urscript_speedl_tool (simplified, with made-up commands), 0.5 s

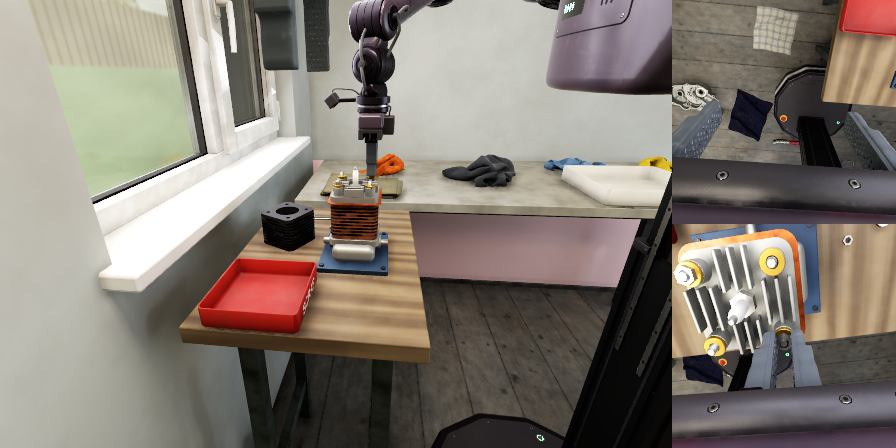R 74 191 740, 0 100 0, 19 0 98, 12. L -25 -16 291, 0 100 0, 14 0 99, 110. Base. Camera 383, -1 40 92, 100 2 0

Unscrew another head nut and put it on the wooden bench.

right: speedl(in_tool([0.000, 0.000, -0.001, 0.00, 0.00, -2.19]), a=5)
right: rq_move(255)
left: speedl(in_tool([0.000, -0.001, 0.000, 0.00, 0.00, 0.00]), a=5)
left: rq_move(0)
set_base([0.000, 0.000, 0.000])
